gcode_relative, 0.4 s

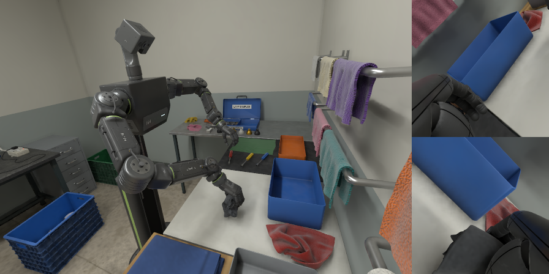R 523 -89 871, 6 0 -100, 100 5 6, 24, tips 13 17 105, 18 53 106, 3 52 105, -11 48 103, -24 48 92. L 409 271 971, 16 -6 -99, -93 34 -17, 36, tips 13 -15 105, 18 -64 105, 4 -64 105, -11 -64 102, -23 -65 92. Base. Camera 701 -718 1447, -38 84 -38, 92 38 -9

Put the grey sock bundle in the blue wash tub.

T1 G91 G1 X12.9 Y5.1 Z52.3 A0.1 B-0.1 C-3.2 S6.7
T1 M100 (thumb) 0.7 1.4 -0.7
T1 M100 (index) 0.0 -1.2 -0.8
T1 M100 (middle) 0.0 -2.2 0.1
T1 M100 (ring) -0.1 -2.5 -0.6
T1 M100 (little) 0.0 -1.2 0.0
T2 G91 G1 X0.0 Y0.0 Z0.0 A0.0 B0.0 C0.0 S36.1
